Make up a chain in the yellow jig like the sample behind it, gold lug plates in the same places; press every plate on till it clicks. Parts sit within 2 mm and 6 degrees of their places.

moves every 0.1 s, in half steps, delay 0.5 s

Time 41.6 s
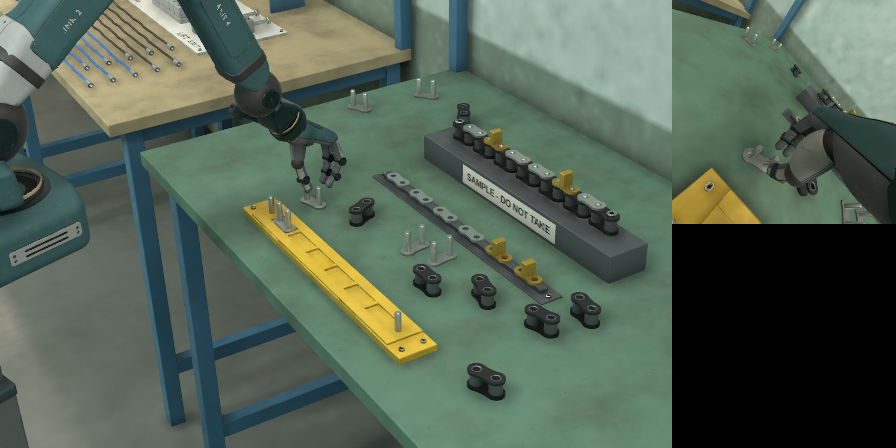C530 R475723681500600500579500562022t515528624i521566625m504565625e420593632

R490500492t500504500i500495500m500495500
Rt500504500i500495500m500495500
Rt500504500i500495500m500495500
Rt500504500i500494500m500495500
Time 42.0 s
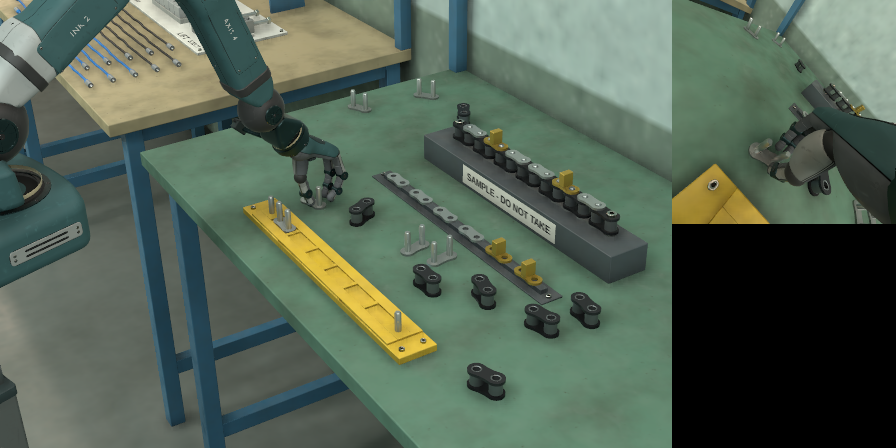C530 R475730680500600500579500562015t515532624i521562625m504562625e424598635

Rt500504500i500494500m500495500
Rt500502499i500498499m500499499
Rt500505498i499497498
Ri499498498
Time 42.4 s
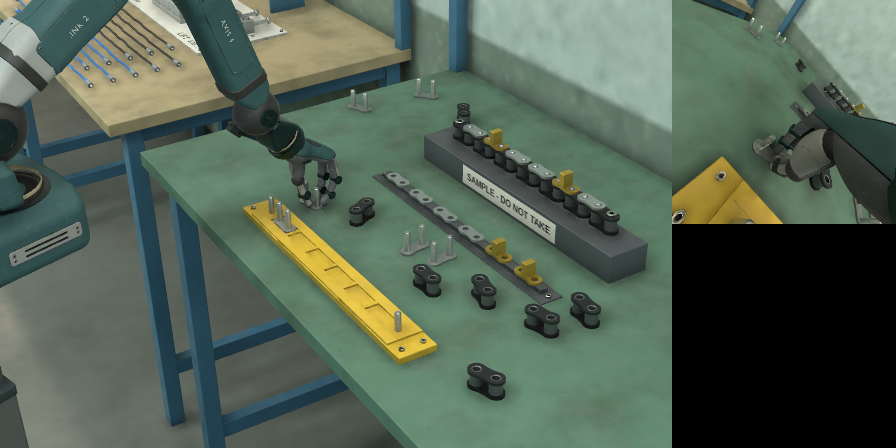C530 R474730680500600500579500562007t515536624i521557626m504557625e423598635

R500496500t501507498i500496499m501497499
R500490500
R500478500
R500468500
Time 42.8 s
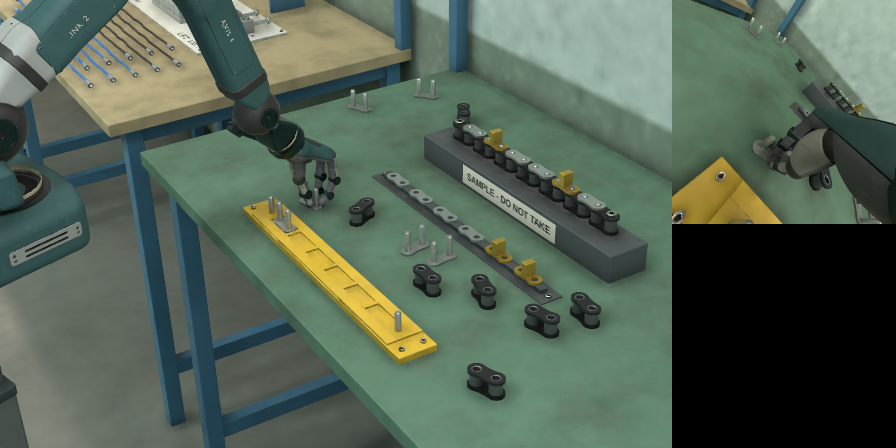C530 R474730680500600500579500562003t515537625i521554626m504554626e423598635

R500474500
hold
hold
hold
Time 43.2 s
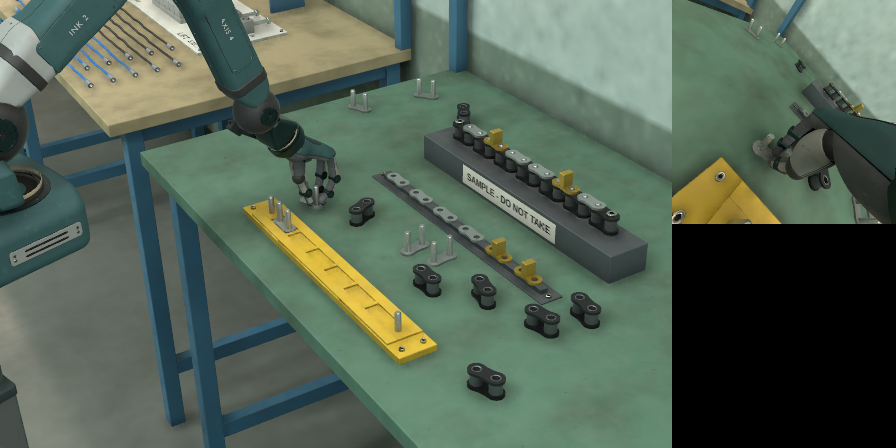C530 R474728680500600500579500562002t516538624i522554626m504555625e423597634

R498496492
R497490482498502501500
R496480464496502501500
R496472447496504501500
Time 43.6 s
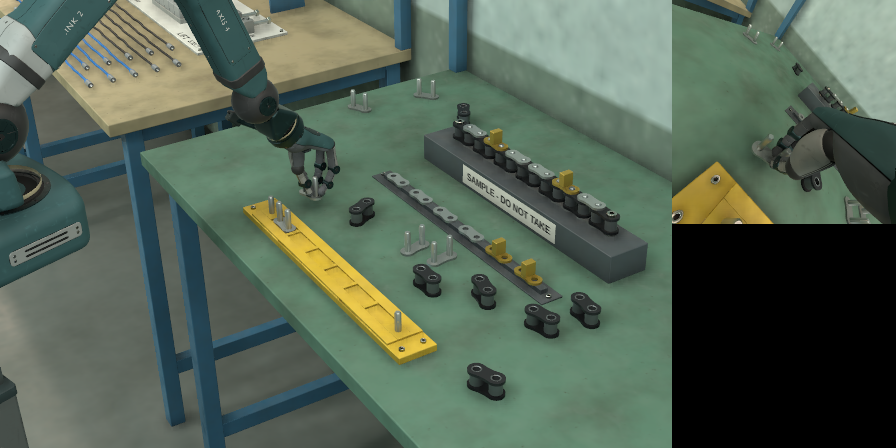C530 R474724680500600500579500562002t516538624i522554626m505554625e421594633

R493464427494506502500
R492460415494508502500
R493462406492508502500
R493470405492510502500
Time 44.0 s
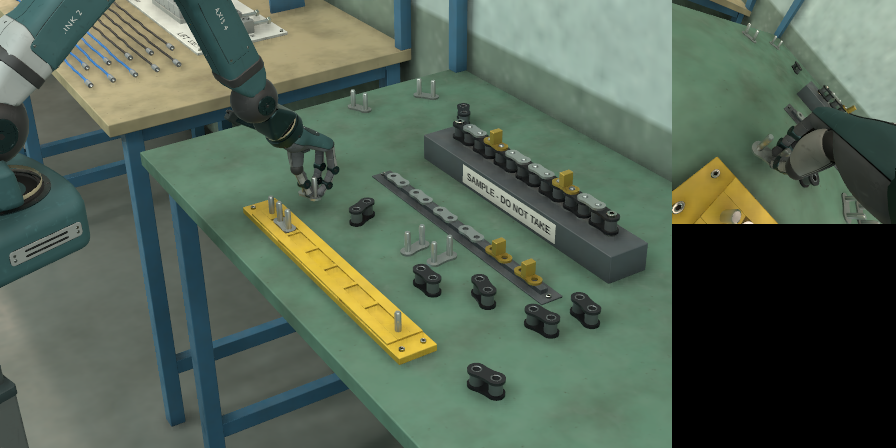C530 R474723677500600500579500561002t516538624i522554626m505554625e421593632

R495492412492508502500
R496516424494508502500
R498530447494506502500
R499530467
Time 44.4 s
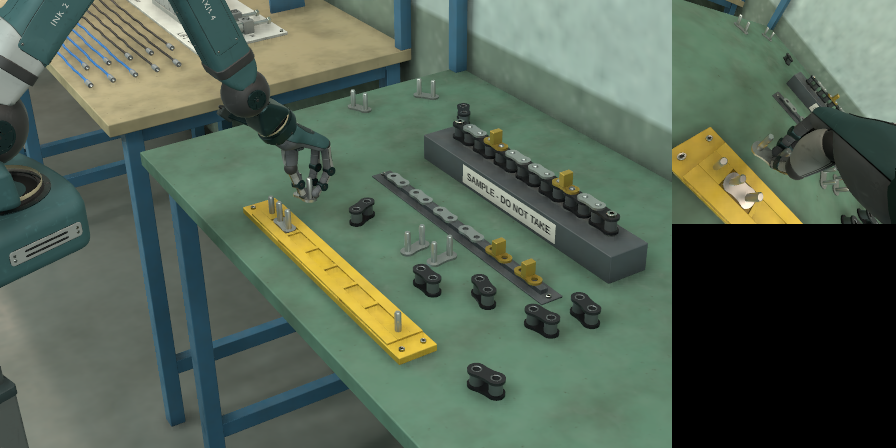C530 R472715660499600495582504557002t516538624i522554626m505554625e416583621

R500524484
R500516494
R501510498
hold
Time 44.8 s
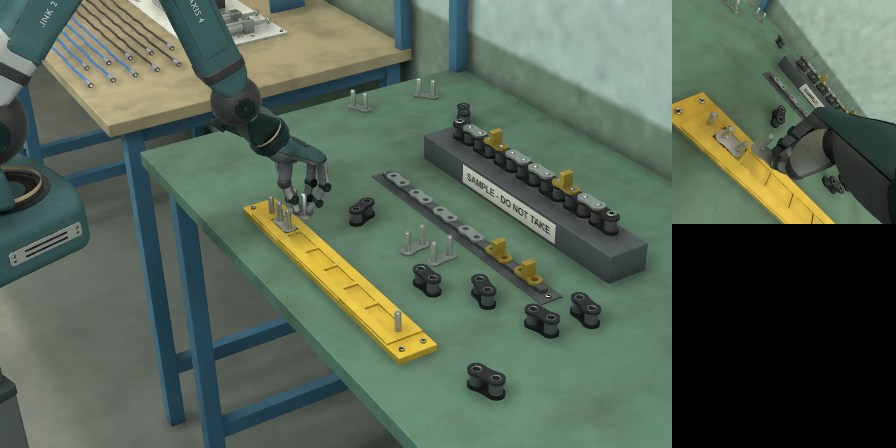C530 R470716646498600492585506552002t516538624i522554626m505554625e416581616

R500502500
R500502500
hold
hold
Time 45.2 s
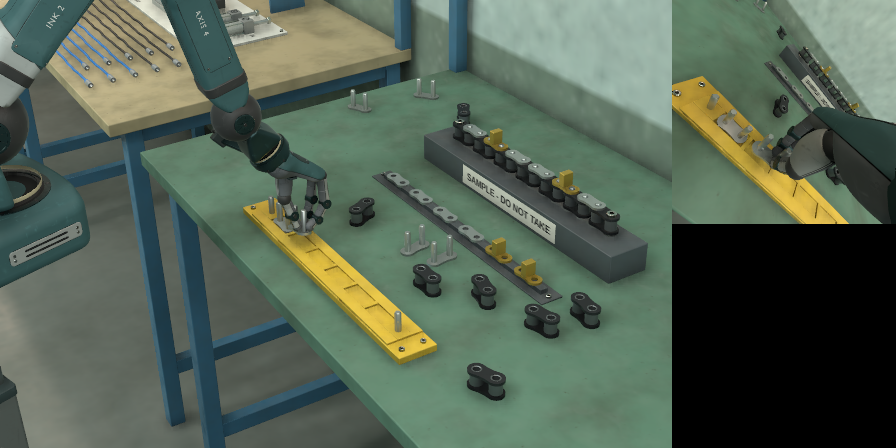C530 R470720643497599490585507552001t516538624i522554626m505554625e420583616

hold
R499504498502504501500
R501512498505510503500
R501516496505514505500
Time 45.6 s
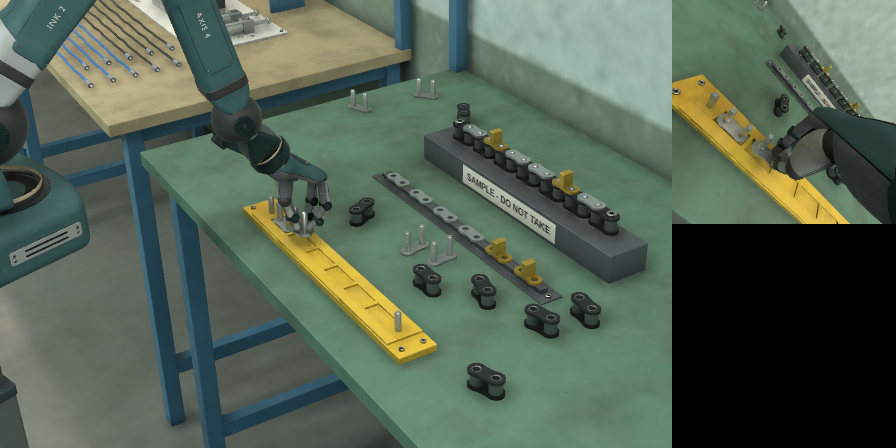C530 R471721642498599490585507552002t516538624i522554626m505554625e420584616

R501518496507514504500
R501514498505510503500
R500512500
R503506503
R504502507
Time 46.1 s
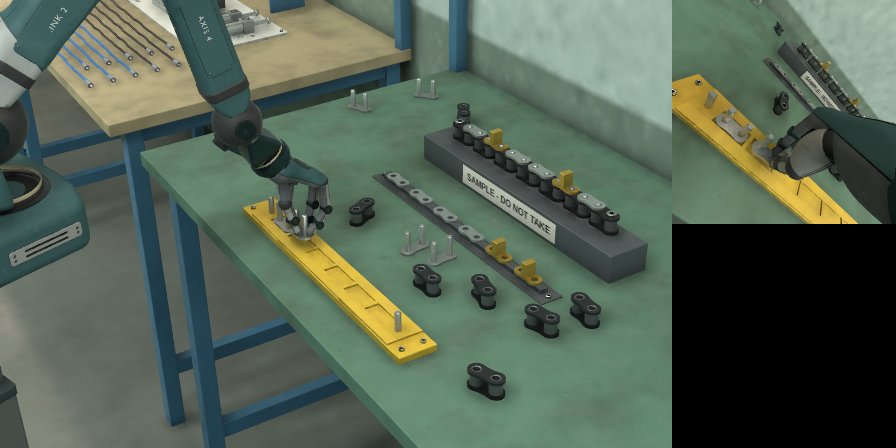C530 R471723642496600493587507548002t516538624i522554626m505554625e421585616

R502502506501498498500
R497504505501498496500
R497504503503498495500
R499504502502498493500
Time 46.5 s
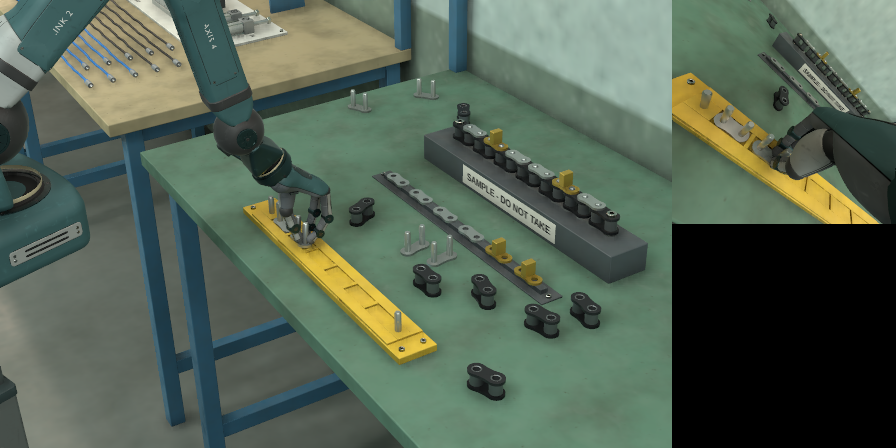C530 R471726642493600496590508543001t516538624i522554626m505554625e424587617

R499504502502498493500
R501504502502500493500
R498506501506500490500
R498506499507500486500t501504499
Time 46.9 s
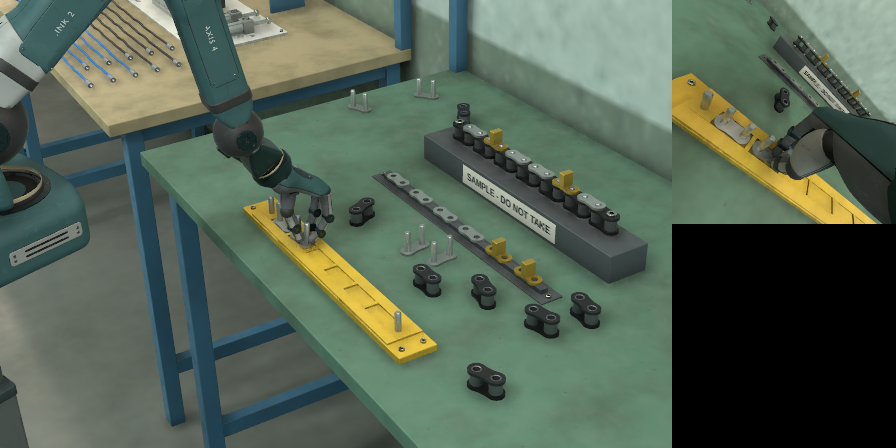C530 R471726643496600496590505544001t515538624i522553626m504555626e424588617

R498504499503498489500t500502500i500499500m500499500
R498502501t500499500i500502500m500502500
R500500500t499497500i500504500m500504500
Rt500495500i500506500m500506500
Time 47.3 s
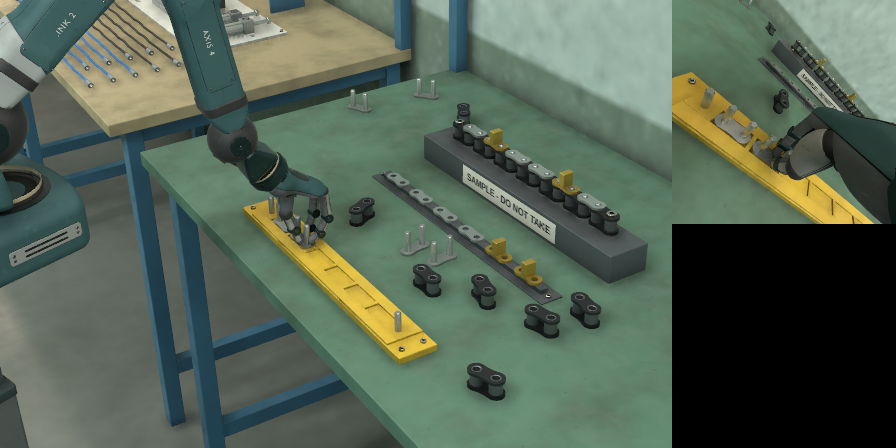C530 R471727643500600498590501545001t515537624i522552625m504554625e425589618

Rt500489500i500513500m500511500
Rt500489500i500510500m500508500
Rt500489500
hold
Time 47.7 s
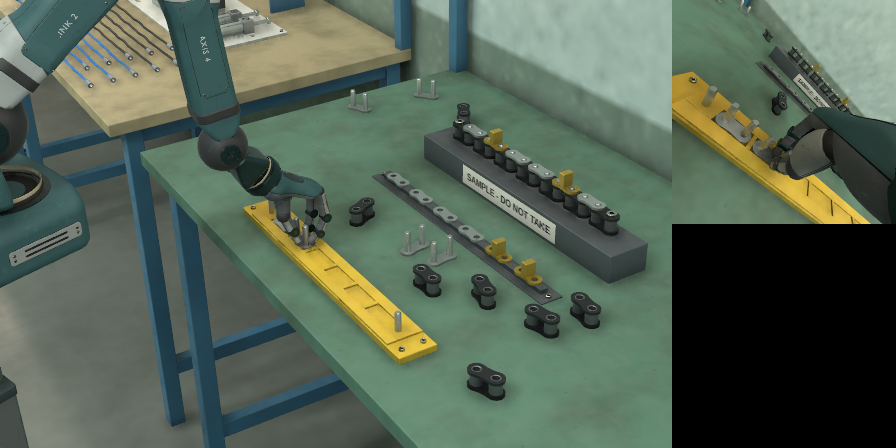C530 R471727643506600500589494545003t515536625i522553625m504556626e426590618

R500498500
R500490500m500499500
R500478500t500502500
R501456502t500505500
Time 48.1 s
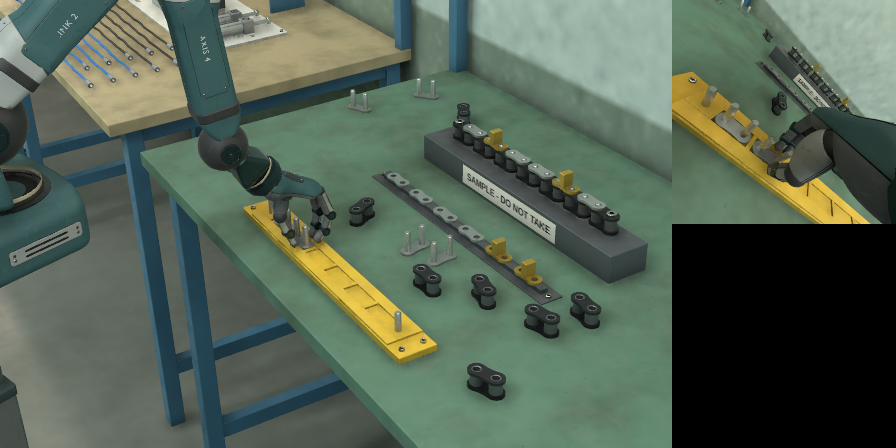C530 R471727643506600500589494545023t515527624i522565625m504566626e426590618

R499442504t500506500
R499444521500496500500
R499458544501492502500
R501478574501486502500
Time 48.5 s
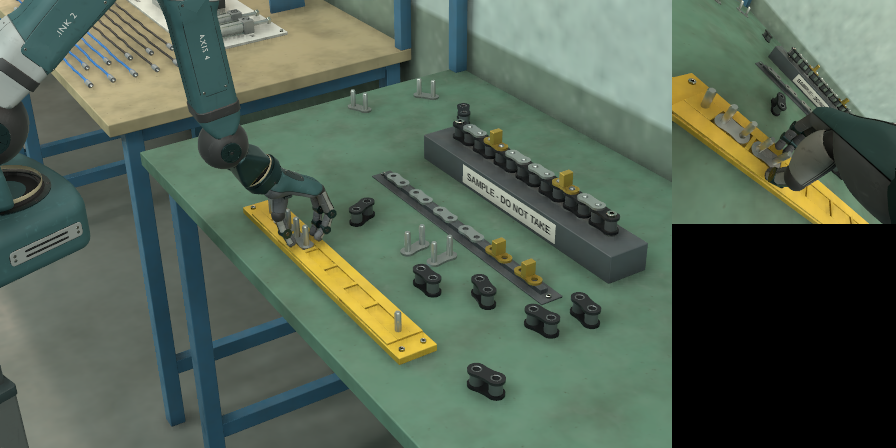C530 R471725643506600500589494545028t515522624i522566625m504565626e424588617

R501492597501480502500
R501500612501478502500
R500502616501478502500
R499502618501480502500
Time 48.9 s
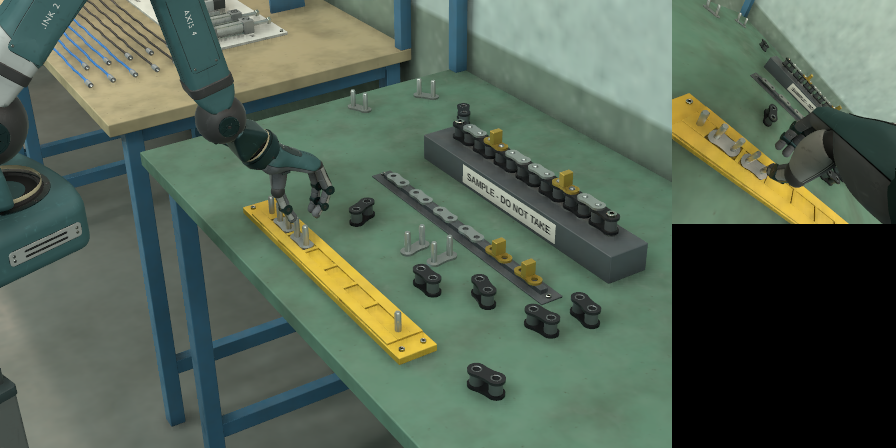C530 R471715645506600500588494547023t515528624i522566625m504565625e418582615

R497502619501482502500
R497504619501482502500
R497504619501482502500
R499504618501484502500
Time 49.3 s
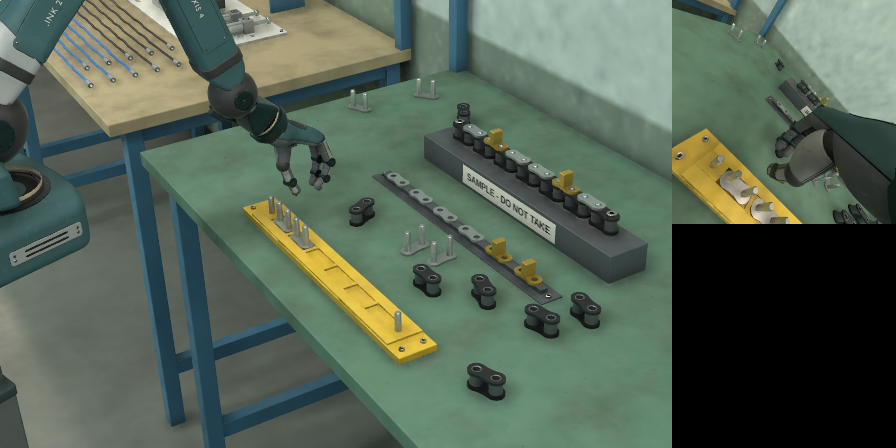C530 R471713665505600501581495558022t515528624i522566625m504565625e415582621

R499502618501486502500
R499502618501486502500
R499502618502488499500
R498504616502488499500
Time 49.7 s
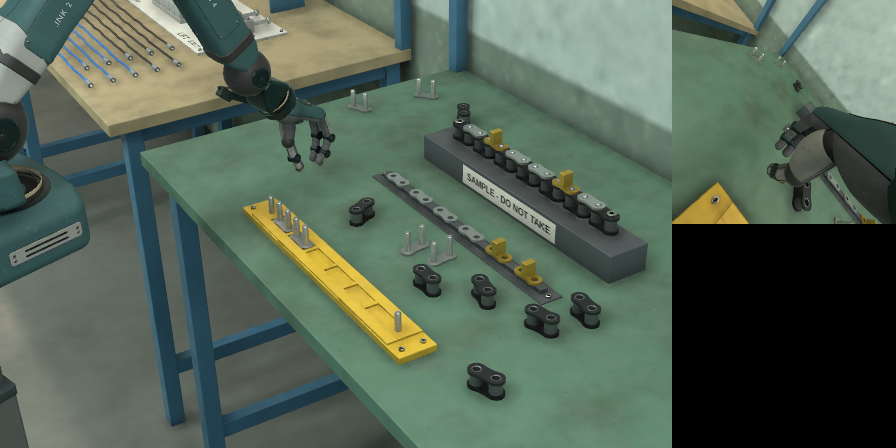C530 R472714689503600501573497569022t515528624i522566625m504565625e415588632

R498504616501488502500
R500502616501490502500
R499502612501490502500
R498504600502492499500
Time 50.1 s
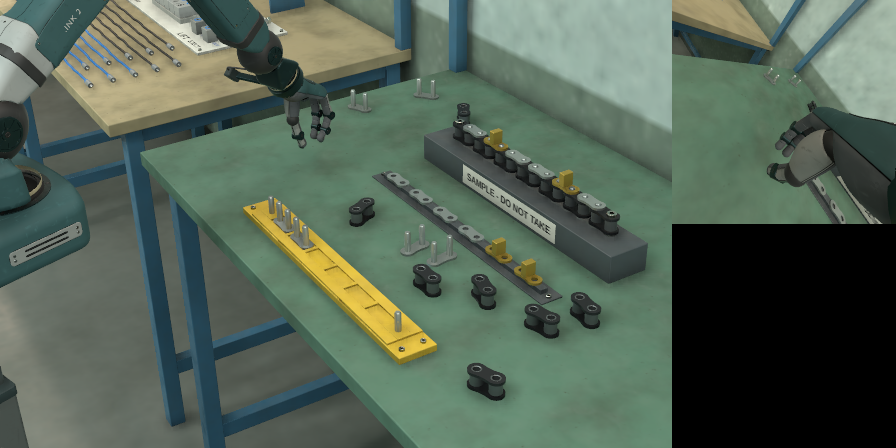C530 R472714713502600500565499576022t515528624i522566625m504565625e415596642

R500504583502494499500
R501502558502496499500
R501500535
R500498516
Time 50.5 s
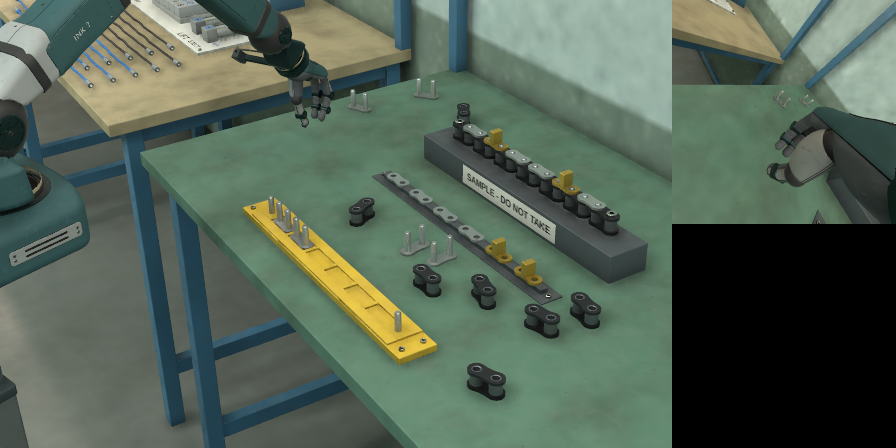C530 R472715740500600500558500581022t515528624i522566625m504565625e415613655

hold
R501500502500500500500
R500500500
hold
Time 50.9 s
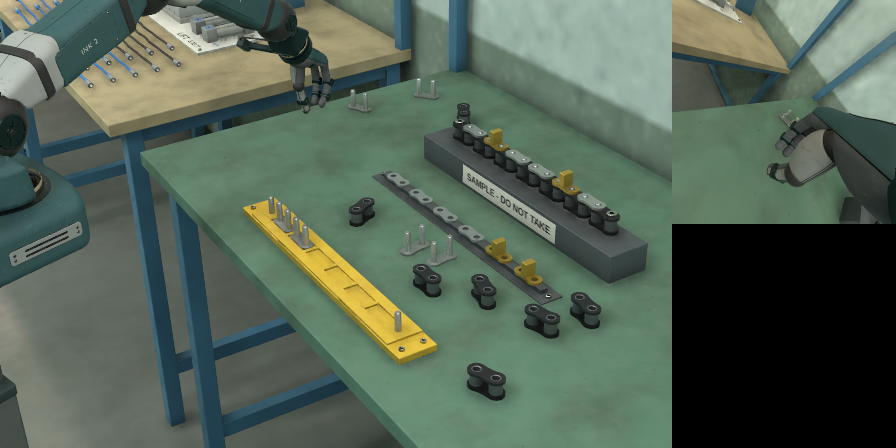C530 R472716752500600500555500583022t515528624i522566625m504565625e415624660

B501500500
B509500500
B523500500
B539500500
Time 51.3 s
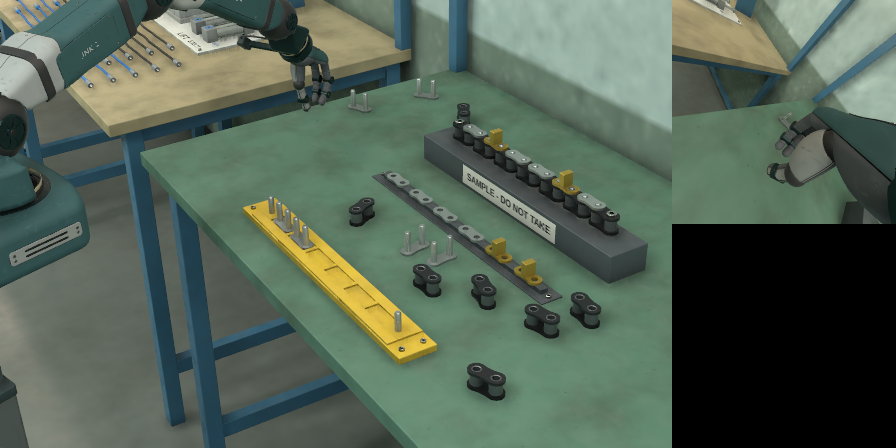C530 R472716753500600500555500583022t515528624i522566625m504565625e415626660

B550500500
B556500501
B557500501
B551500501
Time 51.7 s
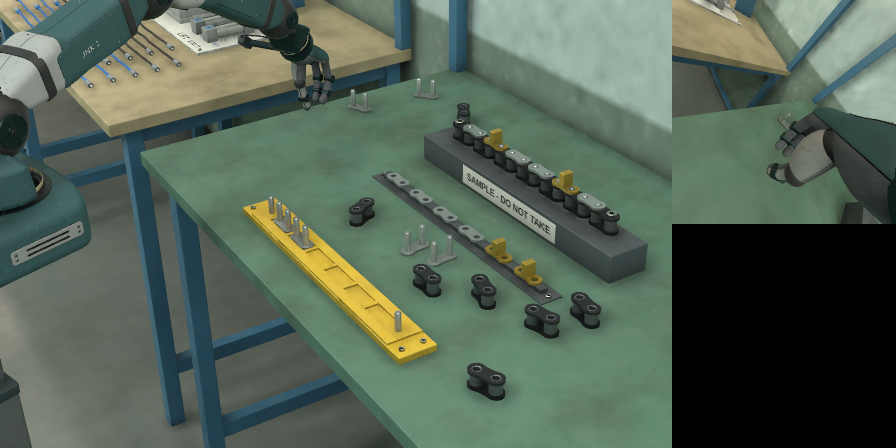C530 R474715756500600500555500583022t515528624i522566625m504565625e418626663

B540500500
B525500500
hold
hold
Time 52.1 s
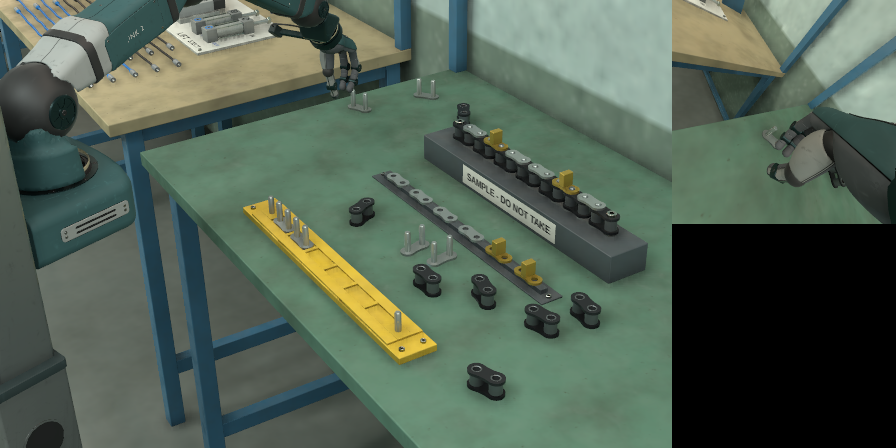C530 R490716772500600500555500583022t515528624i522566625m504565625e433626679

hold
R500500500
hold
hold
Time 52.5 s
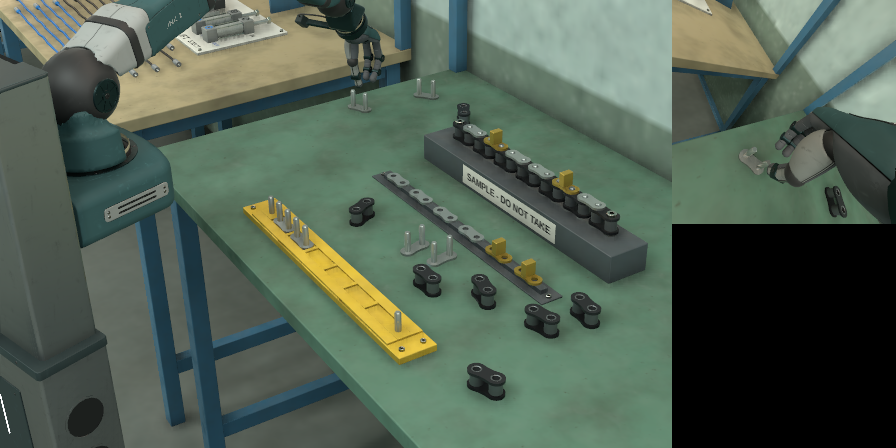C530 R498716781500600500555500583022t515528624i522566625m504565625e441626688

hold
R501508502
R503518503
R503522503
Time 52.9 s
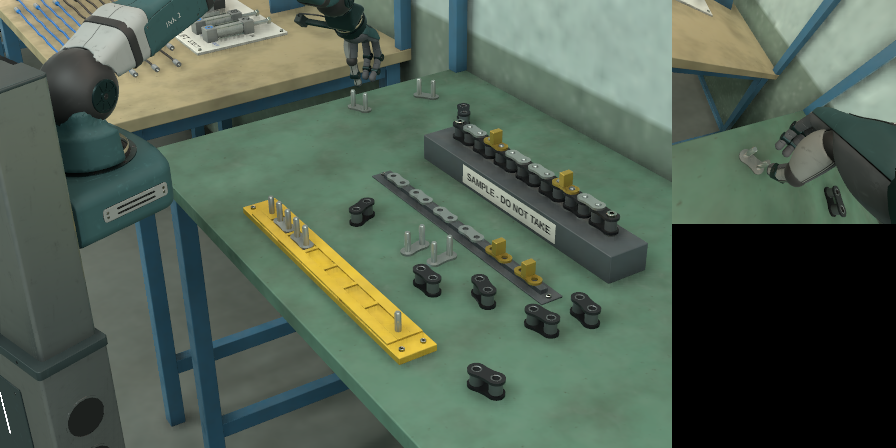C530 R498716781500600500555500583022t515528624i522566625m504565625e441626687

R502520501
R502512501
R500506500
hold
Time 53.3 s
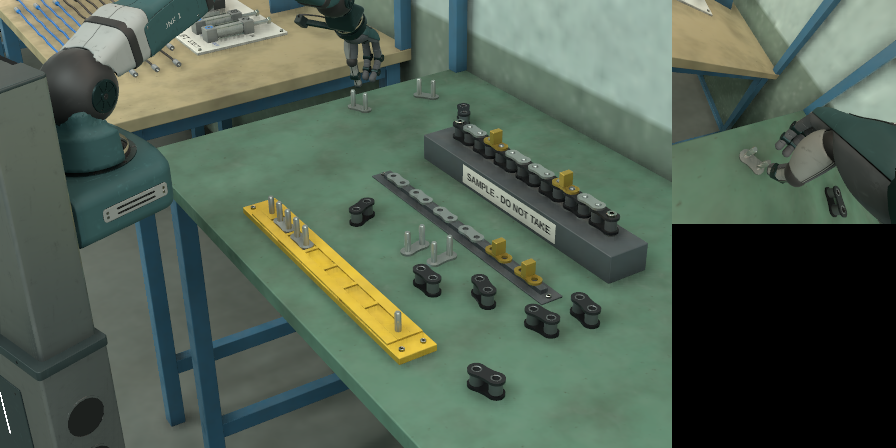C530 R498717781500600500555500583022t515528624i522566625m504565625e441626688

hold
R500506500
R500516500
R500532500
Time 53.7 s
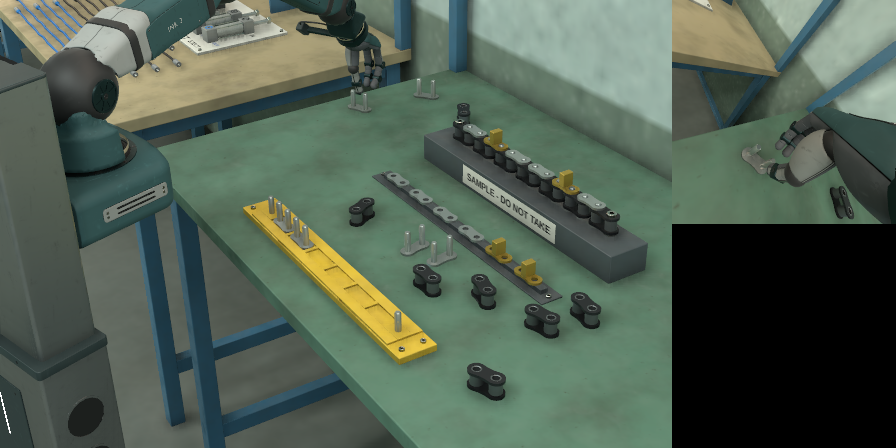C530 R498720781500600500555500583022t515528624i522566625m504565625e441630688

R500540500
R499536498
R500524500t500504500i500495500m500495500
R503512503
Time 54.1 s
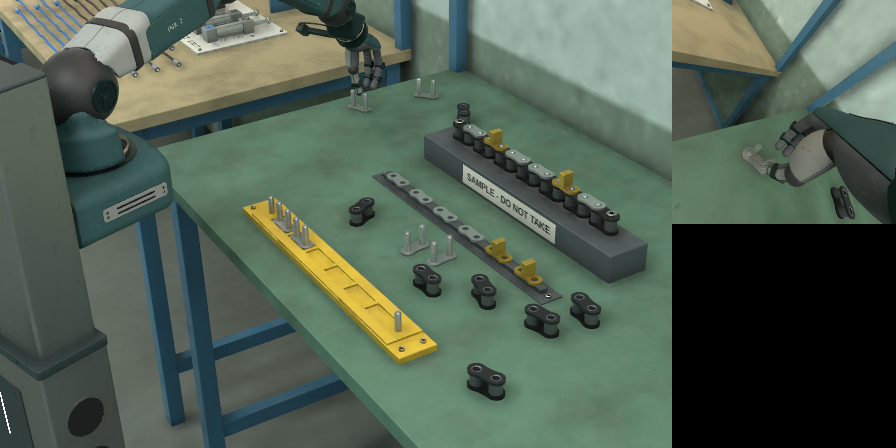C530 R498722781500600500555500583022t515528624i522566625m504565625e441631688

R505504509t500504500i500495500m500494500
R504500507t500504500i499495500m500494500
Rt500504500i500495500m500494500
Rt500504500i500495500m500494500
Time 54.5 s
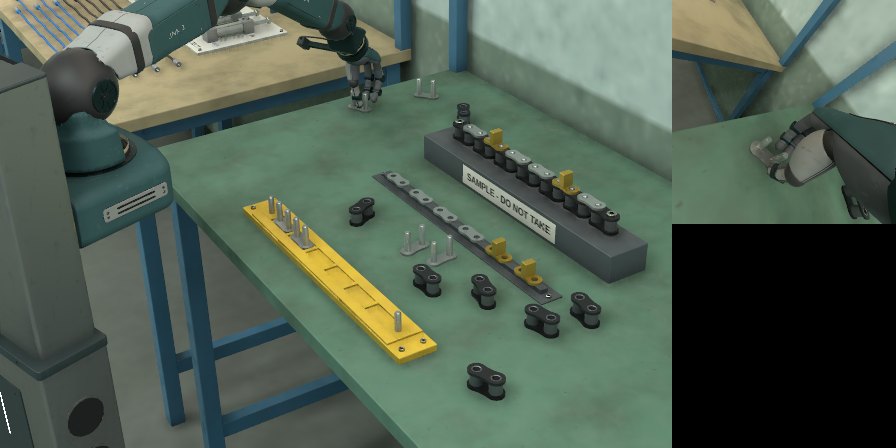C530 R498729781500600500555500583021t515529624i522565625m504564626e442636689

Rt500505500i500494500m500494500
Rt500501500i500494500
Rt500502499i500499499m500498499
Rt500506498i499498498m500498498
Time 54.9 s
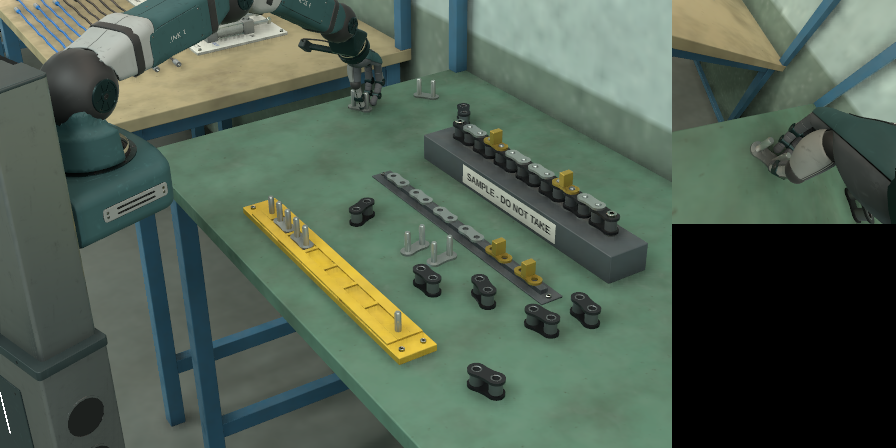C530 R499729782500600500555500583010t515533624i521559626m504557626e442639689

Rt500507498
R500496500t500507498i500497499m500497499
R500490500t500506499m500497499
R500476500t500505499
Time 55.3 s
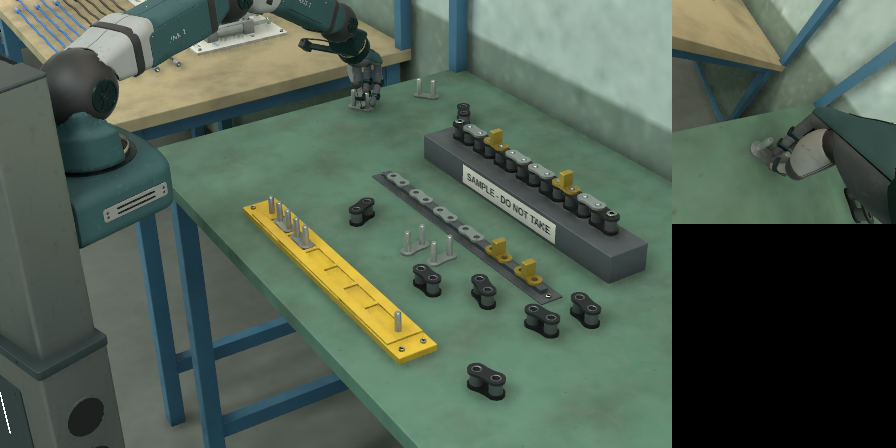C530 R499729782500600500555500583003t515535625i522553626m504552627e442638689

R500468500t500504499
R500476500i499498500
hold
Rt500505498i499497499
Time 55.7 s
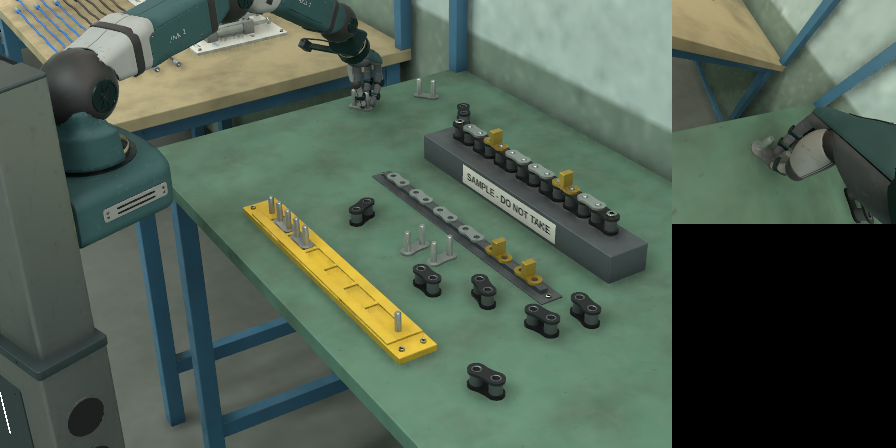C530 R499728782500600500555500583002t515537624i521554625m504553626e442638689

Rt500506498
R499498498
R501494489
R502490479
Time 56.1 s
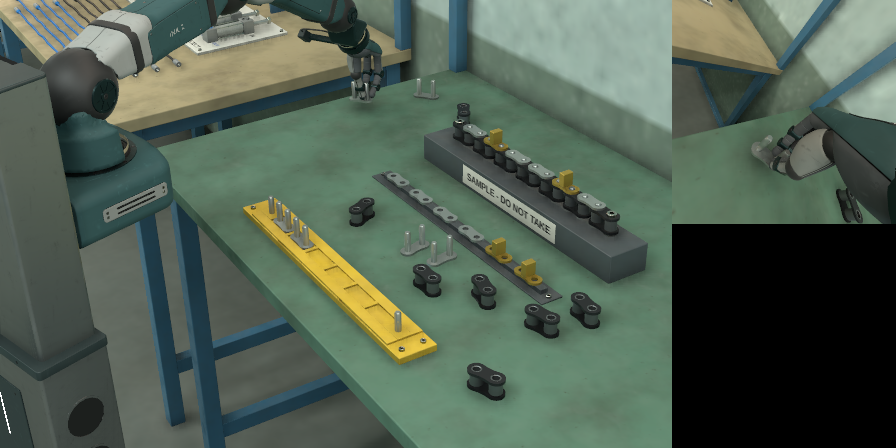C530 R499724782500600500555500583002t516536625i521554626m504553626e442635689

R501486458500502500500
R502484437498504501500
R504484414498506501500
R506486399498508499500
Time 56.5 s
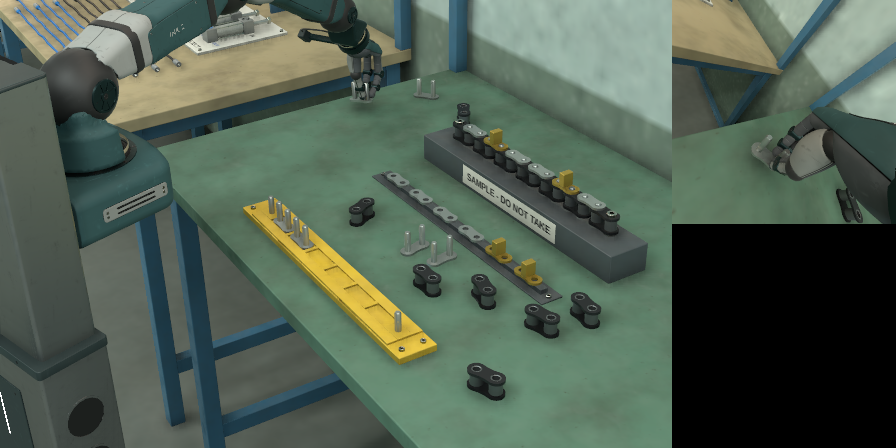C530 R499724782500600500555500583002t516537624i521554626m504552626e442634689

R506488391498508499500
R507488388496508499500
R507488388496510501500
R507486388496510501500
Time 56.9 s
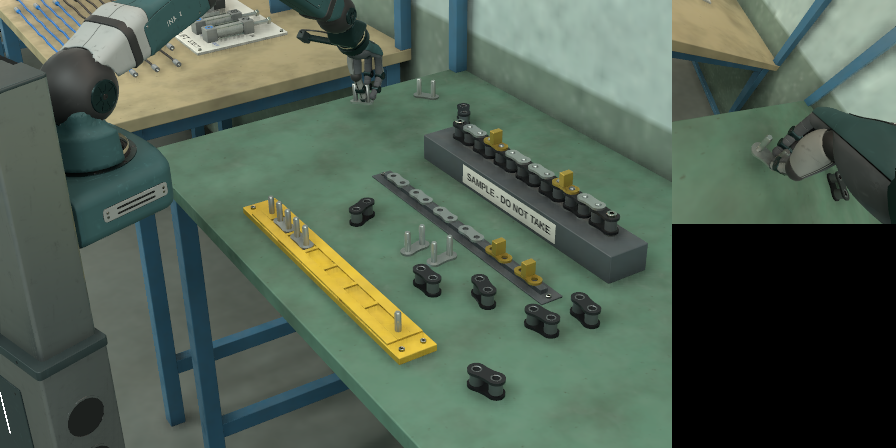C530 R499721772500600499557500582002t516537624i521554626m504552626e442624686

R506486386496510501500
R506488386496510499500
R509488388496512501500t499506499i500497499
R508488386496514501500
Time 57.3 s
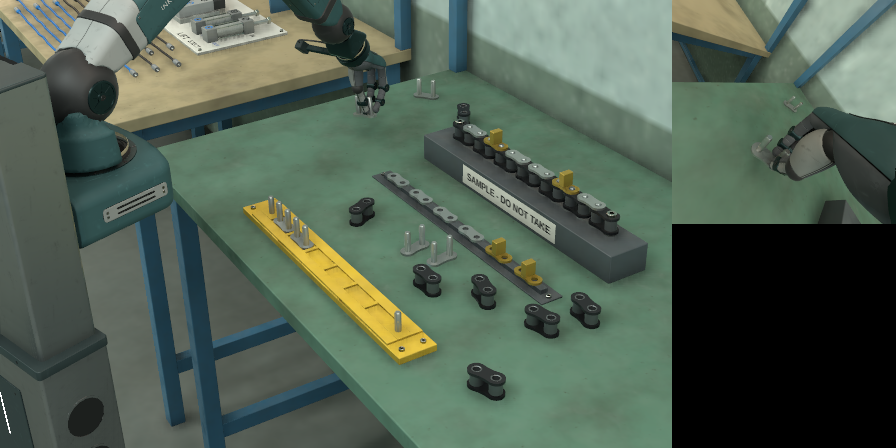C530 R500719747501600498563501578002t516537624i521554626m504552626e443605675

R508488386496514501500
R508488386496514499500
R509488388496514499500
R508488386496516501500
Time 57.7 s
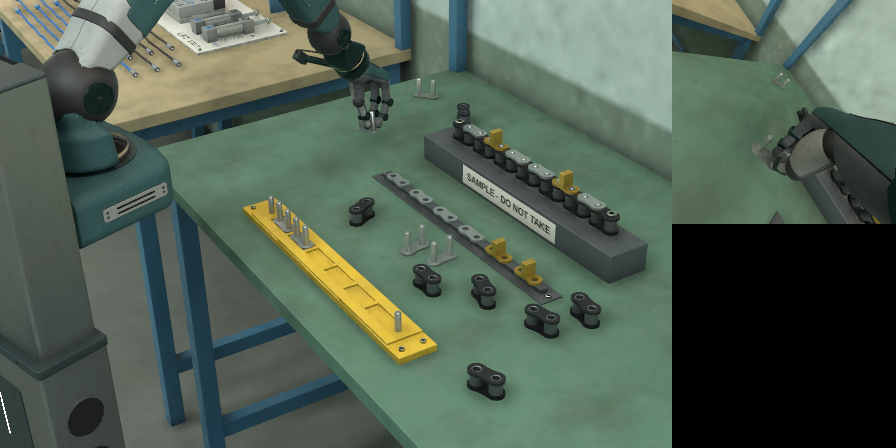C530 R501716724502600496569502573002t515537624i521554626m504552626e443594664

R510486385496518501500
R510486385496518501500
R508488386496518501500
R509488388496520499500
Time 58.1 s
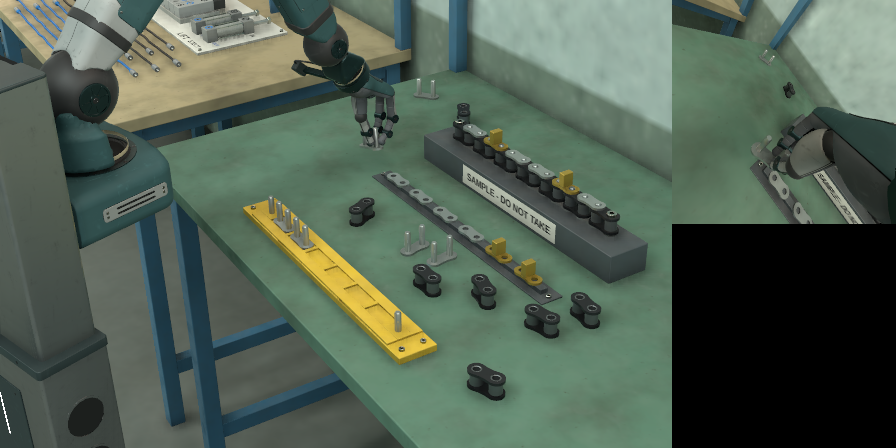C530 R502714704502600494575502566002t515537625i521554626m504553626e443588656

R508490400498518499500
R509492417498516501500
R507494442496510501500
R505496464498506501500
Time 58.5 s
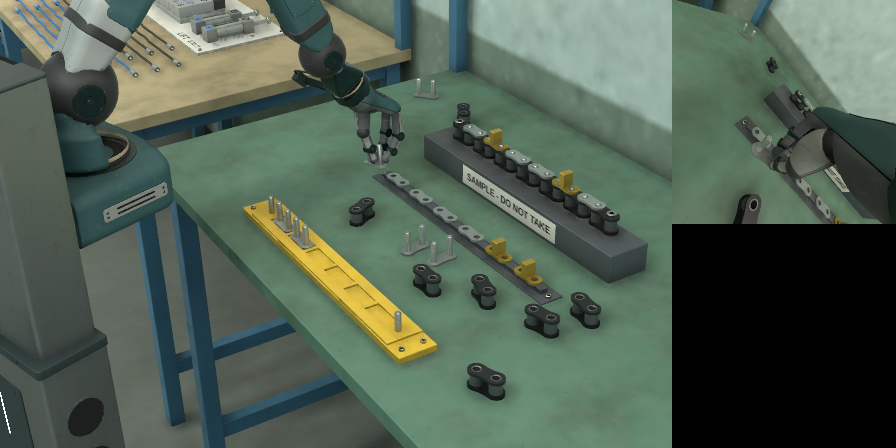C530 R503711681501600492583504556002t515537625i521554626m504553626e442582645

R503498481
hold
hold
hold
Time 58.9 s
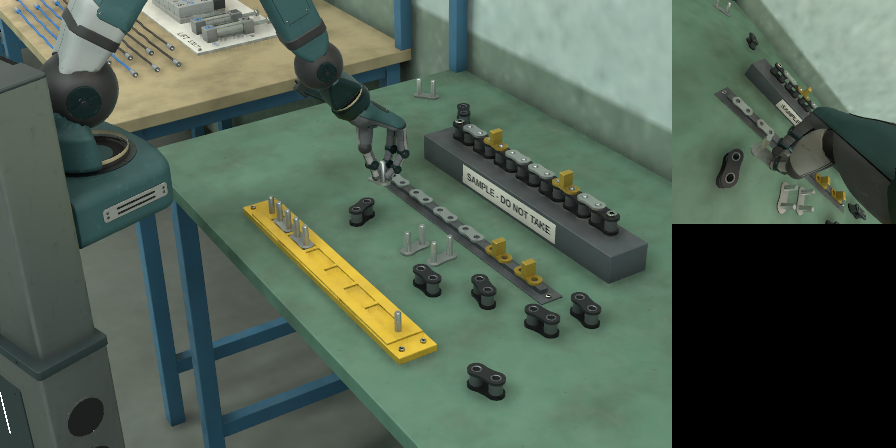C530 R504709662500600491589505545002t515537625i521554626m504553626e440578635

B499500500
B492500500
R500500500500500500500 B477500500
R497498497 B461500500
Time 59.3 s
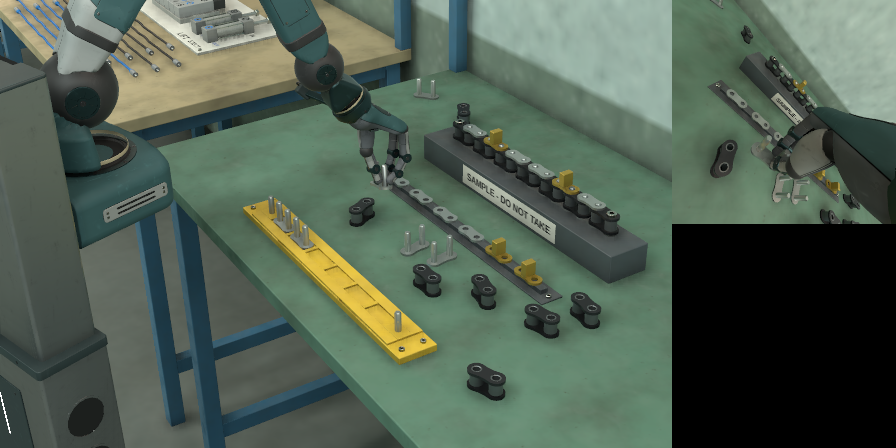C530 R504709659500600490590505544002t515537625i521554626m504553626e440577634

B450500500
B444500500
B444500500
Rt498506498 B449500500
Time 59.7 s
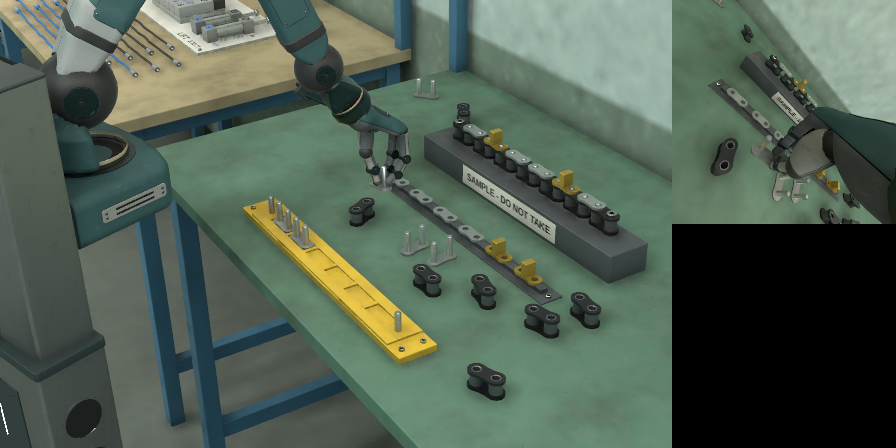C530 R503709658499599490590505544002t515537625i521554626m504553626e440577634

B460500500
B475500500
hold
hold
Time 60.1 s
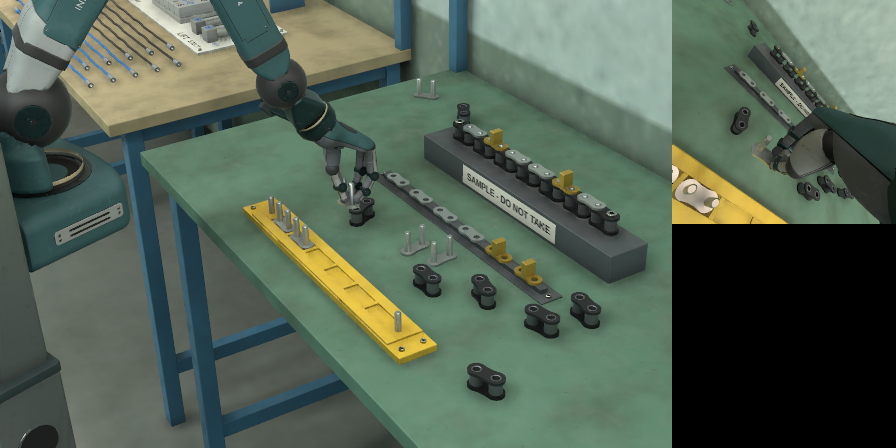C530 R488709643499599490590505544002t515537625i521554626m504553626e427577620

hold
hold
hold
hold
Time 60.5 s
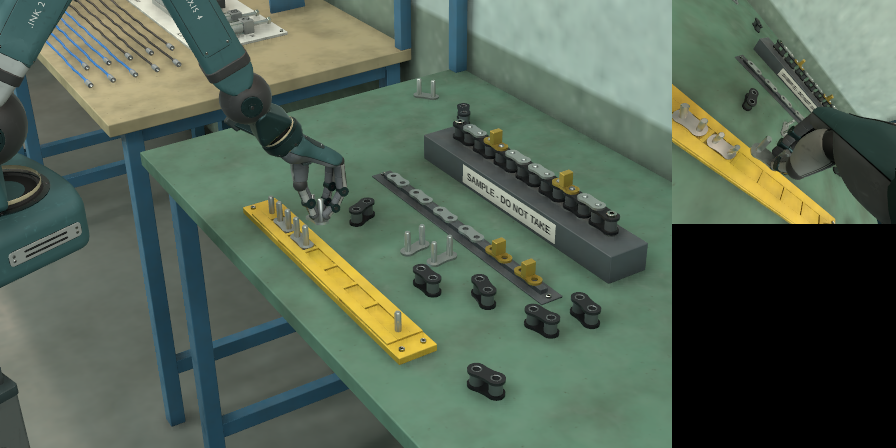C530 R478709632500600490590505544002t515537625i521554626m504553626e414577607

hold
R499506498
R498514492500502500500
R499528488
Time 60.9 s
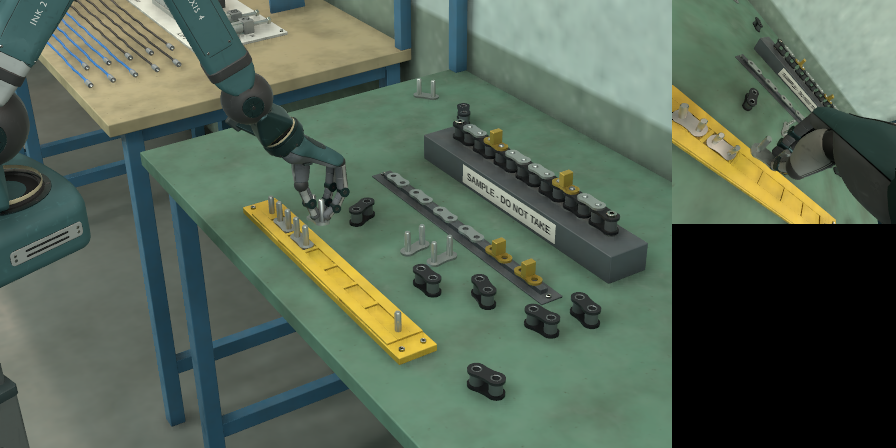C530 R478709632500599490590505544002t515537625i521554626m504553626e415577608

R498536484500504500500
R498536484500504500500
R498530486
R498522492500502500500
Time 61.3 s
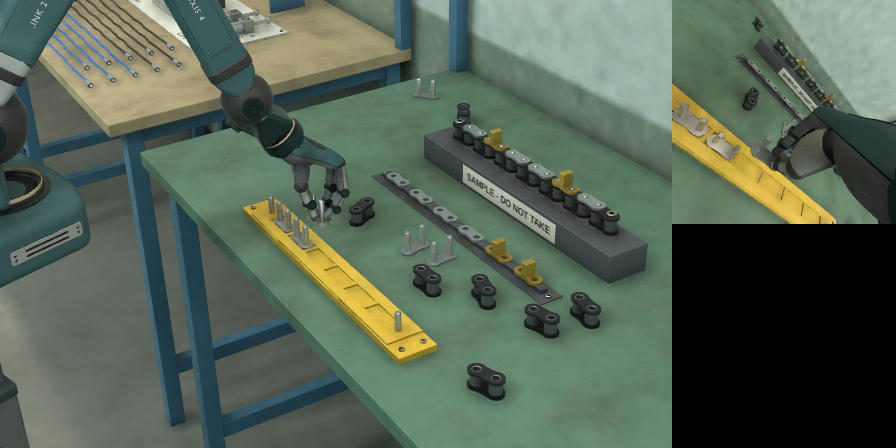C530 R478710632499599490590505544002t515537625i521554626m504553626e416578608

R499514496
R499510498
R500506500
hold
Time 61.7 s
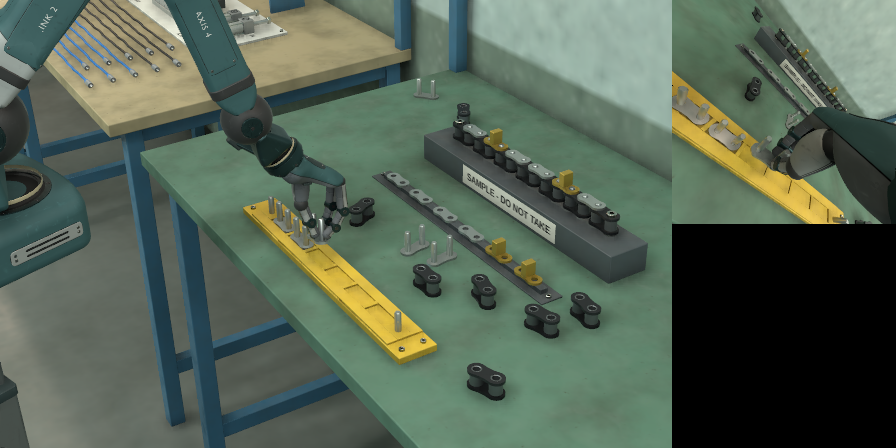C530 R478717629499599490591505542002t515537625i521554626m504553626e421582608

R500502500
hold
hold
hold
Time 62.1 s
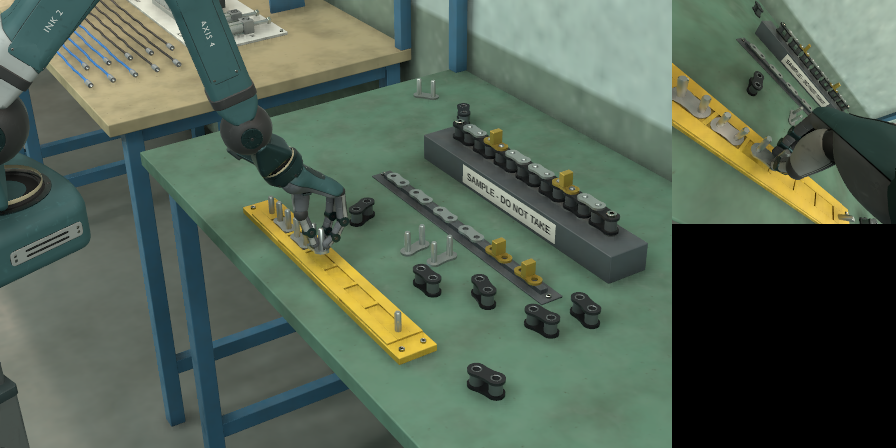C530 R478720628499599490591505541002t515537625i521554626m504553626e423583609

R500502500t500506498i500498499m500496498
R500506500501502502500
R502512499502504506500
R502514499502506506500
